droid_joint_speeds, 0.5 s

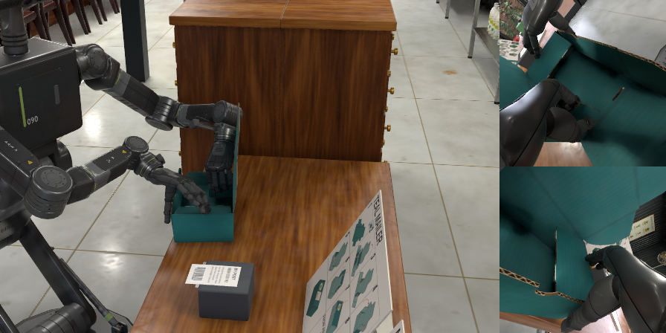R joints 64 1 -94 95 -2 -96 70, 476 87 70, 46 -27 -85, 88 30 38, 96, tips 15 -12 123, 18 109 122, 3 107 125, -13 107 122, -28 103 103. L joints 18 46 -8 99 79 -83 -60, 421 303 34, 8 1 -100, -27 96 -1, 0, tips 20 -40 123, 22 -53 127, 5 -49 122, -12 -44 120, -27 -49 109. Torso joints 297. Base. Camera 1431 -1105 929, -49 76 -43, 84 54 0

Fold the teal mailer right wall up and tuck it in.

[0.21, 0.16, 0.17, 0.07, 0.67, 0.38, -0.62, 0.00, 0.000, 0.000, 0.000, 0.004, -0.001, 0.000, 0.002, -0.001, -0.001, 0.000, 0.000, 0.000, 0.000, 0.000, 0.000, 0.00, 0.00, 0.00, 0.00, 0.00, 0.00, -0.01, 1.00, 0.000, 0.000, 0.000, 0.000, 0.000, 0.000, 0.000, 0.000, 0.000, 0.000, 0.000, 0.000, 0.000, 0.000, 0.000, 0.000, 0.000, 0.000, 0.000]
